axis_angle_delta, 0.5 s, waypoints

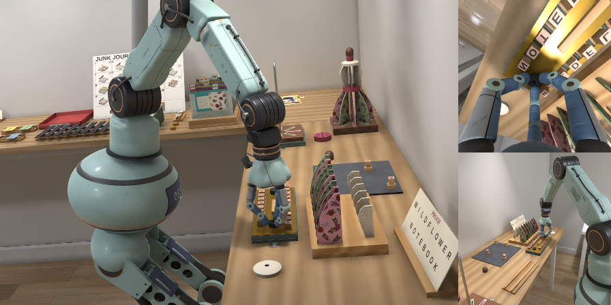R 376 -372 45, 0 0 -100, 98 19 0, 18, tips 0 -18 147, 15 8 147, -14 8 146. Base. Camera 525 -1549 604, -18 93 -31, 98 16 -11

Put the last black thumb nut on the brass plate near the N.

position: 0.0 0.0 -0.2; rotation: 0.64 0.25 -0.73 0.5; gripper: 4.0; thumb: 0.0 -1.1 -0.1; index: 0.7 0.5 -0.1; middle: -0.9 0.5 0.0
base: 0.0 0.0 0.0
